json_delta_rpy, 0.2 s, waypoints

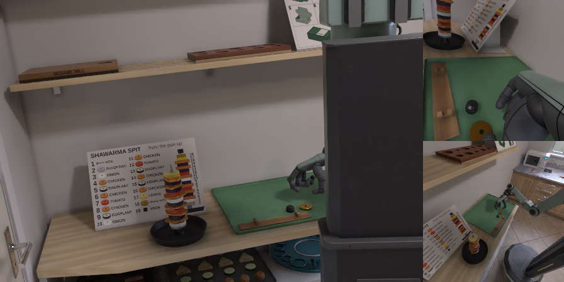R 542 111 936, -32 17 -93, 43 90 1, 30, tips 21 22 129, 22 90 131, 8 52 90, -13 48 79. Base. Camera -1034 226 1617, 95 13 -28, 11 -99 -9

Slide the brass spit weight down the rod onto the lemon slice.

{"arm": {"position": {"x": 1.4, "y": -3.1, "z": -1.2}, "rotation": {"roll": -0.5, "pitch": -0.1, "yaw": 0.0}, "thumb": {"thumb_x": 0.0, "thumb_y": -0.2, "thumb_z": 0.0}, "index": {"index_x": 0.1, "index_y": -0.5, "index_z": -0.1}, "middle": {"middle_x": 0.0, "middle_y": 0.0, "middle_z": 0.1}, "ring": {"ring_x": 0.0, "ring_y": -0.1, "ring_z": 0.0}}, "base": {"forward": -0.2, "left": -0.1, "turn_left": 0.0}}
